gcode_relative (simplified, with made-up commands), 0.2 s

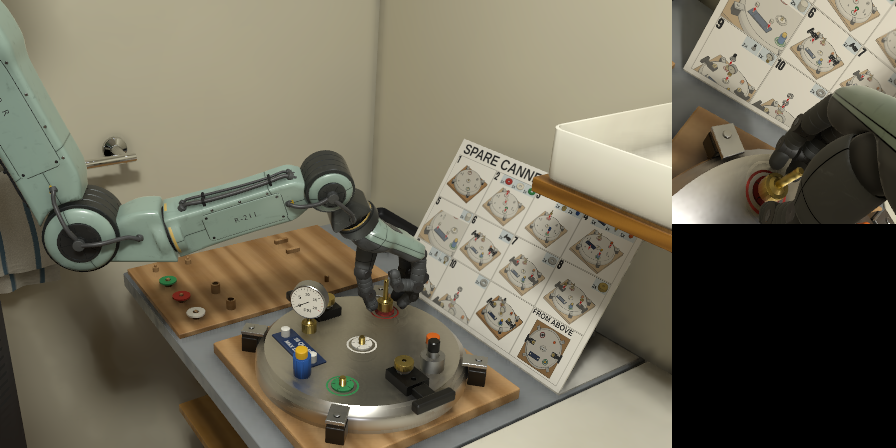R 309 -542 84, 1 1 -100, 57 -82 0, 31, tips 19 31 148, 31 82 150, 8 81 150, -14 49 80. Base. Camera -764 -607 696, 90 13 -41, 15 -99 3

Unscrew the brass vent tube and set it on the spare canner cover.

G91 G1 X-0.3 Y0.8 Z-0.3 A-0.1 B0.0 C-13.3 S31.6
